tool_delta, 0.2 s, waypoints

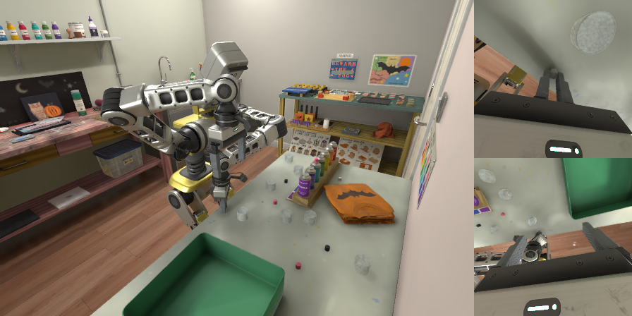R -32 320 599, 0 100 0, -56 0 -83, 110. L -78 614 774, 0 100 0, -11 0 -99, 14. Base. Camera 632, -2 45 89, 100 4 0

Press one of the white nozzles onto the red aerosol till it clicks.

L500500499500500500486 B500500500
